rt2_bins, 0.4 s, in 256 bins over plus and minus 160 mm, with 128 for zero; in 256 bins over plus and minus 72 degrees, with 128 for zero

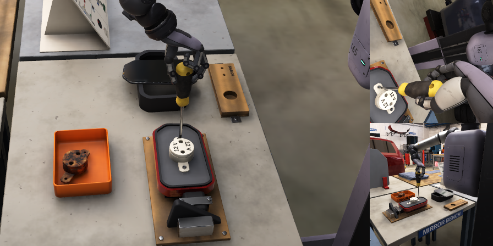R 452 -69 232, 0 29 -96, -99 -14 -4, 25, tips 13 17 105, 20 55 105, 4 55 103, -8 36 47. Base. Camera 665 871 969, -17 -73 -67, -98 18 6

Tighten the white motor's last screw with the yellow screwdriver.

0 129 129 130 128 128 43 223 125 128 128 128 128 128 129 128 129 128 128 128 128 128 128
